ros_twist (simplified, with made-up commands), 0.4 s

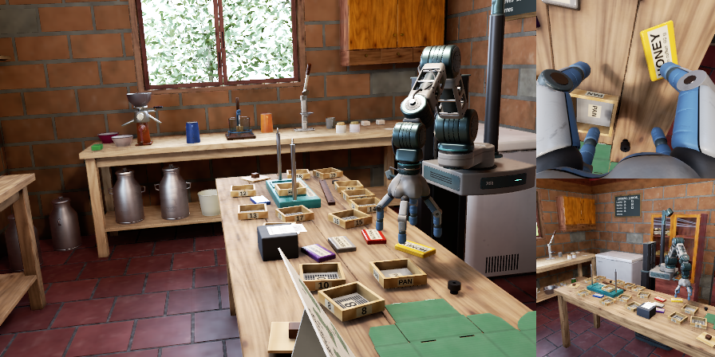R 391 -441 107, 0 0 -100, 64 76 0, 138, tips 0 -79 158, 78 0 159, 0 78 159, -78 0 159. Base. Camera 1561 -1102 567, -95 22 -22, 23 97 -5

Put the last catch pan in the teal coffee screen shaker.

twist: {linear: {x: 0.149, y: -0.136, z: -0.054}, angular: {x: 0.00, y: 0.00, z: 0.40}}
gripper: {position: 0.145}
thumb: {thumb_x: 0.000, thumb_y: -0.007, thumb_z: -0.002}
index: {index_x: 0.011, index_y: 0.000, index_z: -0.003}
middle: {middle_x: 0.000, middle_y: 0.011, middle_z: -0.003}
ring: {ring_x: -0.009, ring_y: 0.000, ring_z: -0.003}
cmd_vel: {linear: {x: 0.000, y: 0.000}, angular: {z: 0.000}}
